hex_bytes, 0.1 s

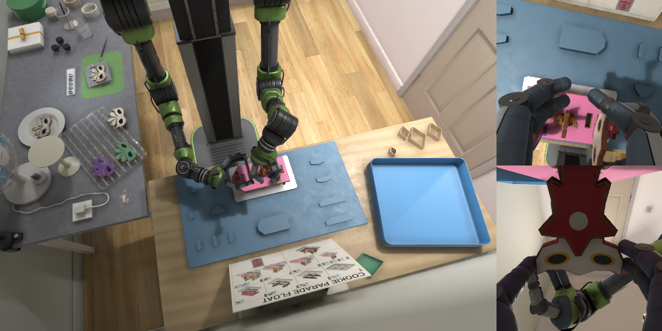R -19 1013 415, 96 -8 25, -24 11 96, 95, tips 0 -58 146, 12 52 147, -12 56 147. L 53 961 358, 11 92 -37, -95 -2 -32, 19, tips 0 19 145, 12 -18 146, -12 -18 147. Base. Camera 1172, -1 92 39, 100 1 0

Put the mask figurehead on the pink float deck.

7FD7FC8068008008005DA80080080080080080080080080070386B78F8067F282DD90800800800800800800800800800800800800
